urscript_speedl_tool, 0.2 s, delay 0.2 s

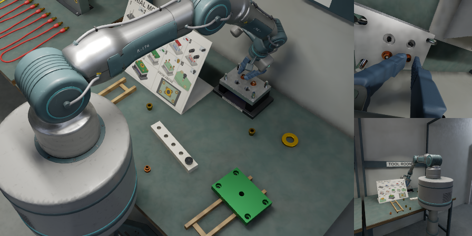R 246 1052 1051, -23 94 26, -66 -35 66, 17. Base. Camera 1156, 0 79 62, 100 0 0

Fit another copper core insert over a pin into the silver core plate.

speedl(in_tool([0.098, -0.038, -0.120, -0.01, 0.02, -0.03]), a=5)
rq_move(188)
set_base([0.000, 0.000, 0.00])
